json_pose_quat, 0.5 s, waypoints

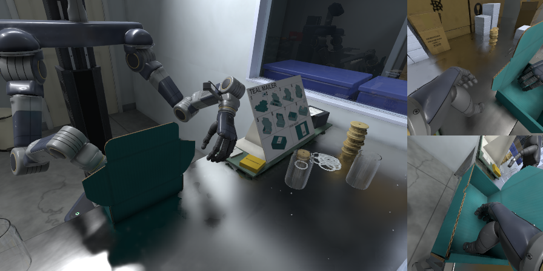R 494 -94 767, 16 -4 -99, 28 96 0, 76, tips 16 2 124, 21 96 125, 4 92 125, -13 93 121, -27 91 108. L 594 153 885, -21 -49 -85, -92 40 0, 53, tips 15 -13 124, 21 -81 125, 4 -81 125, -13 -81 122, -27 -83 110. Base. Camera 1018 -271 1275, -63 60 -49, 67 74 5
{"right": {"position": [0.494, -0.094, 0.767], "rotation": [0.081, 0.143, 0.986, -0.011], "gripper": 0.076, "thumb": [0.016, 0.002, 0.124], "index": [0.021, 0.096, 0.125], "middle": [0.004, 0.092, 0.125], "ring": [-0.013, 0.093, 0.121], "little": [-0.027, 0.091, 0.108]}, "left": {"position": [0.594, 0.153, 0.885], "rotation": [0.229, 0.526, -0.805, 0.153], "gripper": 0.053, "thumb": [0.015, -0.013, 0.124], "index": [0.021, -0.081, 0.125], "middle": [0.004, -0.081, 0.125], "ring": [-0.013, -0.081, 0.122], "little": [-0.027, -0.083, 0.110]}, "base": [0.000, 0.000, 0.000]}

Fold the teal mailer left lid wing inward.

{"right": {"position": [0.495, -0.097, 0.753], "rotation": [0.078, 0.141, 0.987, -0.011], "gripper": 0.074, "thumb": [0.015, 0.002, 0.124], "index": [0.021, 0.092, 0.126], "ring": [-0.013, 0.092, 0.122], "little": [-0.027, 0.095, 0.107]}, "left": {"position": [0.625, 0.098, 0.877], "rotation": [0.370, 0.470, -0.773, 0.211], "little": [-0.028, -0.082, 0.109]}}
